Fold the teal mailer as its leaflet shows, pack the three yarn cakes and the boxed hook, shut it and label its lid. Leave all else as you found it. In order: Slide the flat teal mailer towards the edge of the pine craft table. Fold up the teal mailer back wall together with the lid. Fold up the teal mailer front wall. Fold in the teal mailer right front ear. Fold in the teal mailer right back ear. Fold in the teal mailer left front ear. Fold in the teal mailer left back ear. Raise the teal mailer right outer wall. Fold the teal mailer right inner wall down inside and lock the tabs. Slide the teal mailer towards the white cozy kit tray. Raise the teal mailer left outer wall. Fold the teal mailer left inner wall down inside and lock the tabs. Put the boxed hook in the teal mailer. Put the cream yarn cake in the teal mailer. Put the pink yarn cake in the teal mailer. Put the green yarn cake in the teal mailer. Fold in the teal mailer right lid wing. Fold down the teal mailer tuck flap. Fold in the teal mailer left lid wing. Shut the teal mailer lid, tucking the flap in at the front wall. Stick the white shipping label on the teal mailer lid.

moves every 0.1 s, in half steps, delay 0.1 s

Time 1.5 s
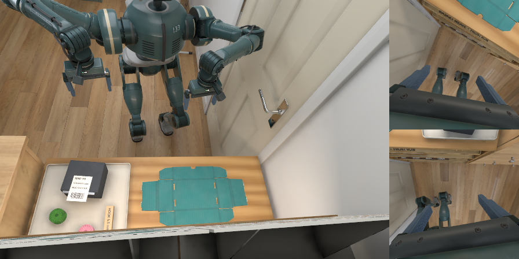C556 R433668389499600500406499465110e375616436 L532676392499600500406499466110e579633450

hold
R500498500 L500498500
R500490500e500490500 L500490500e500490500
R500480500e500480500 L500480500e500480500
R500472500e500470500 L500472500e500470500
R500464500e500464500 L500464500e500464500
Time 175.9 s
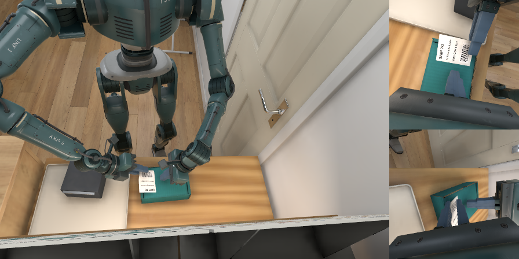C556 R487701330573566517564425515014e393614335 L502703324454589494486500599000e550655399

R501492504505500466500 L539458480503500477500
R501492501504500467500 L544468484504500479500
R499494499501500479500 L531482491503500486500
hold
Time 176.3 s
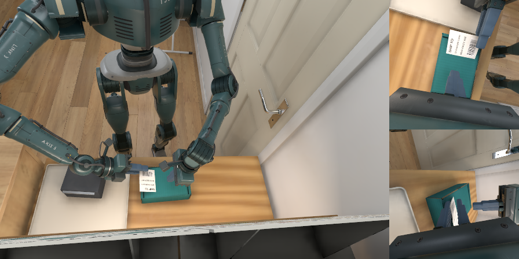C556 R487700330586547519545412512014e386627342 L510695320469595496486500599000e552648394

R501498499
hold
R500500500500500500486
L500500500
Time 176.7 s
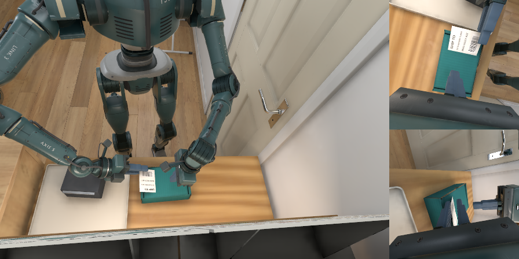C556 R487700330587545519544411512014e386627342 L511695320470595496486500599000e552648394

hold
hold
hold
hold
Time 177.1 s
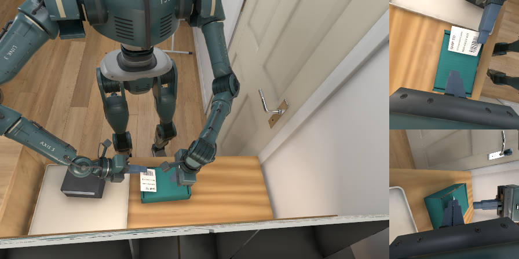C556 R487700330587545519544411512000e385627342 L511695320470595496486500599000e552648394

R503498500
R510490501501500499500
R520484503
R531488503501500496500
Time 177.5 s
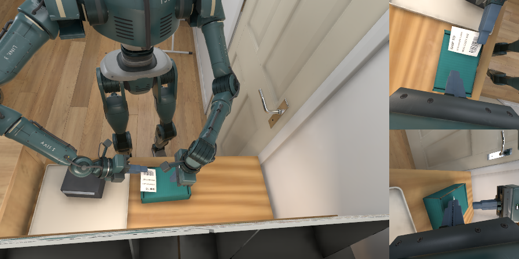C556 R488698330587545519543411512000e386627341 L511695320470595496486500599000e552648394

R537496503503500494500
R538500504504500493500
R534500503504500493500
R521502501
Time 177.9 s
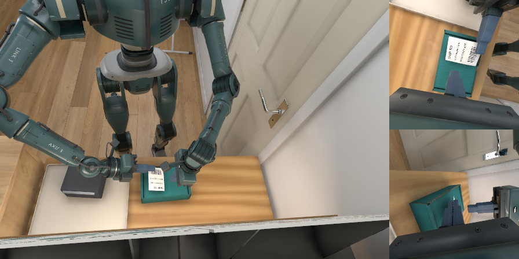C556 R496697331589540520539409509000e391630341 L511695320470595496486500599000e552648394

hold
R500500500
hold
L499500499
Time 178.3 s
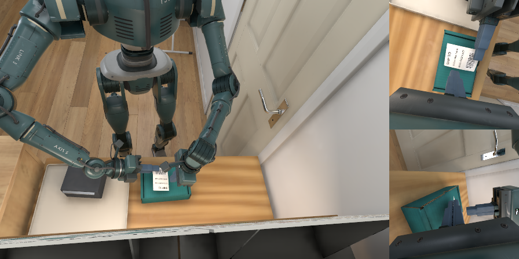C556 R498697331590539521538408509000e392631341 L511695320470595496486500599000e552648394

R499504499500500497500 L486502492500500497500
R499508499501500496500 L470504485500500492500
R497510500501500496500 L463506480501500490500
R499510499501500496500 L465510482501500490500
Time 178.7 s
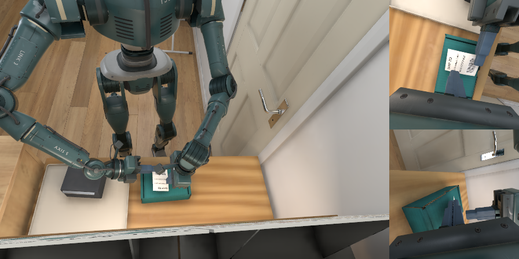C556 R498698331590538521537407508000e392632341 L506696318473596496486500599000e549647392

R500510500500500494500 L469518486500500492500
R500510500 L476524490500500492500
R500504500500500497500 L486524494
L494518497
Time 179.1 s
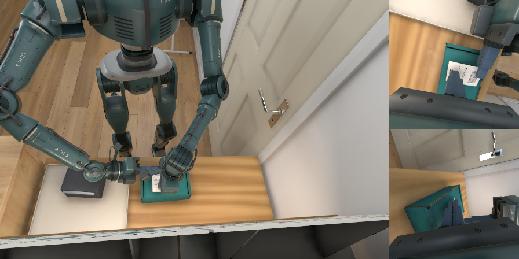C556 R497700331592534521533406508000e392636343 L500700315479598497486500599000e539645387

L500516500
R500500500 L500514500
L499512501
L500510500
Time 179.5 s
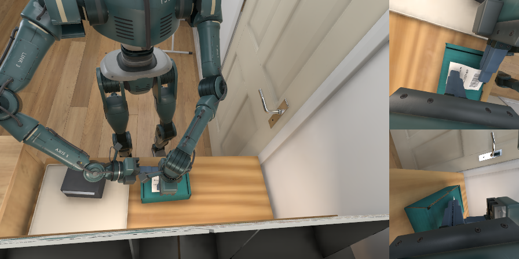C556 R497700331592534521533406508000e392636343 L500703315479598497486500599000e538646387

hold
hold
hold
R501500501500498500514 L501508499501500493500
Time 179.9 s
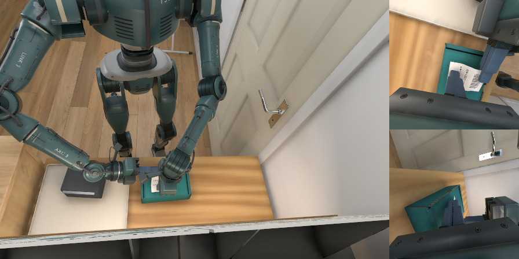C556 R497701330592534521533406508000e392636343 L500704315479598497486500599000e538646387

L501510499501500487500
R500498500 L500508497501500487500
R499494499 L503508497501500490500
hold
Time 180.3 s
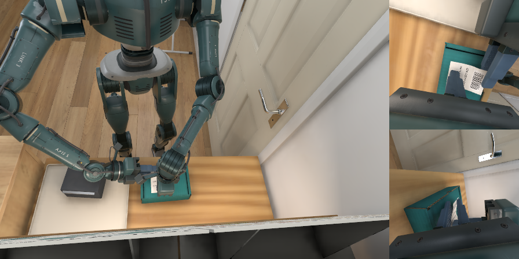C556 R497700331592534521533406509014e392636343 L500705315487599498486500599000e535644385

R500496500 L501508499
R499498507
R494498514
R492498517
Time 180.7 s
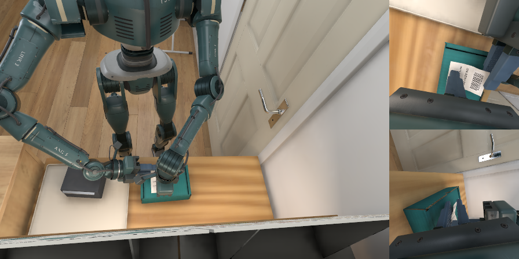C556 R497699333591534522533406509014e391635343 L500705315488599498486500599000e535644385

R492498517
R492498520500500503500
R489496523500500508500
R487496521497500514500
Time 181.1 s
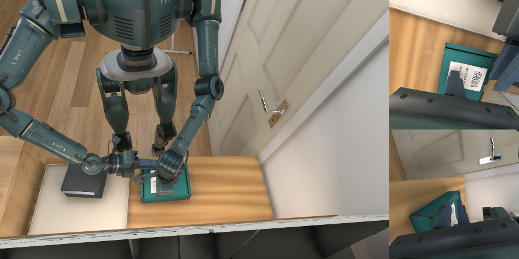C556 R495698337590537521536407509014e388633344 L500705315488599498486500599000e535644385

R489498523497500514500
R493498516499500510500
hold
hold
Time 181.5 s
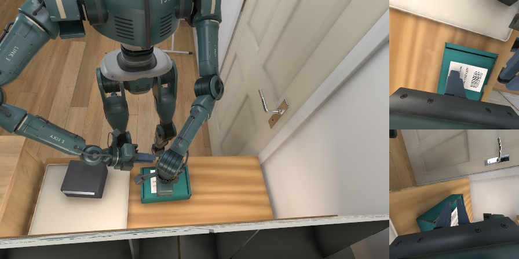C556 R493697341588544520543410510014e386629342 L500705315488599498486500599000e535644385

hold
R504512501497508514500
R509524506496516527500
R511528506496516533500
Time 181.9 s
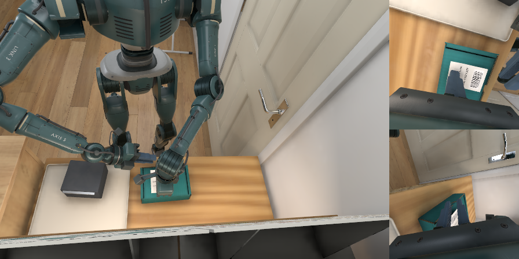C556 R494700341584552515552415509014e389625340 L500705315488599498486500599000e535644385

R510534501496514533500
R510536496495508528500
R513536493496502524500
R510524487
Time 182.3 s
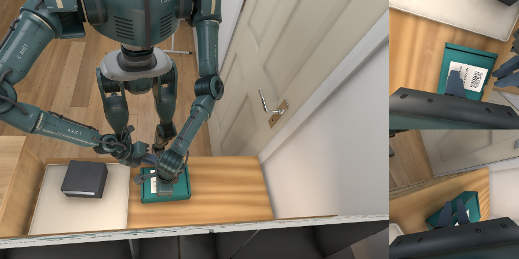C556 R496707342573568508567427507014e400618334 L500705315488599498486500599000e535644385

R507514484 L501508501
L497508511
L495508523
R501500499499500501500 L493508533
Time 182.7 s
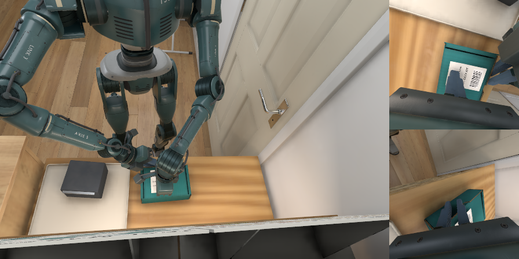C556 R497709340570570508570429507014e406617332 L499705316488599497486501599000e537646387

L493508538
L493508538
L495508537
L496506535
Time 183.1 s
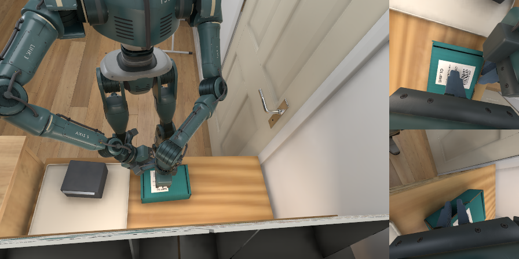C556 R497709340570571508571430508014e407616332 L498705322488599497486502599000e540649390

L496506535
L496506535
L496502533
L497496523
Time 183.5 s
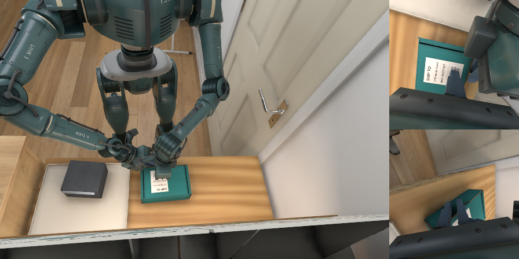C556 R497709340570571508570429508014e407616332 L498705330488599497486501599000e544653395

L499486510
L501474499500502506500
L506466489497502509500
L511468480497500511500
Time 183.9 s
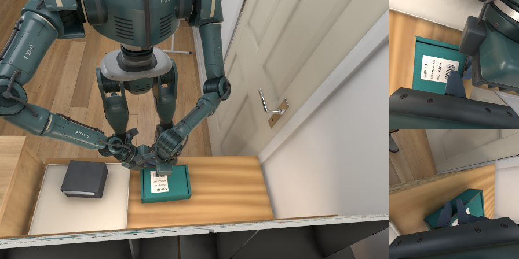C556 R497709339570571506570430508014e406616332 L498701330485599498486500599000e546653395

L513474479497500511500
L508484486497500509500
hold
L499500499
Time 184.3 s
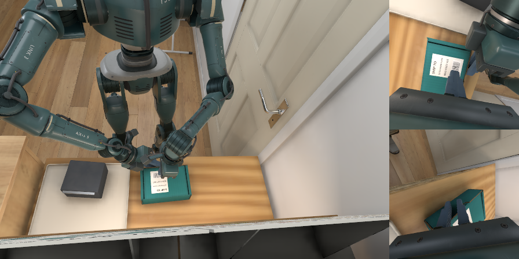C556 R497709339570571507570430508014e407616332 L500697327479598497486500599000e547651394

hold
R500496503500500500540 L504498499500500500540
R497480514500500500540 L527484504500500500540
R493462524500500500540 L551468508500500500540
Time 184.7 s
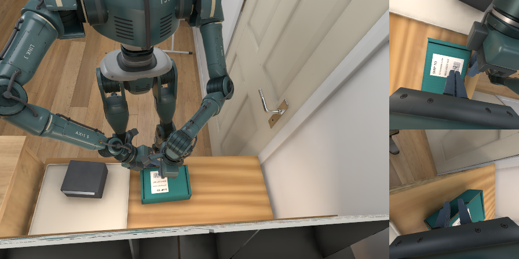C556 R497707341570571507570429508029e406615332 L502696327479598497486500599010e549651395

R487452524 L564462509500500500540
R485450516 L565462508500500500540
R480450509 L565464508501500499532
R480448509 L559466508
